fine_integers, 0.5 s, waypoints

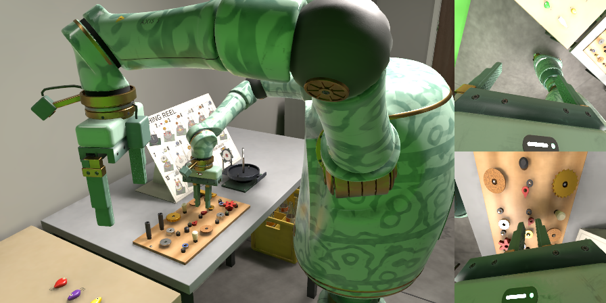R 433 -216 50, 3 7 -100, 99 -14 2, 22. L 391 372 401, 0 0 -100, 0 -100 0, 110. Base. Camera 148 848 670, 17 -91 -38, -98 -17 -4
43315,-21569,5037,-23454,-20388,-1092,2214,39056,37206,40053,-31409,-14,1,11000,0,0,0

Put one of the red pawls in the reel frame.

43404,-21738,2461,-22803,-21569,-52,2214,39060,37222,40048,-31414,-14,-5,11000,1,-6,0
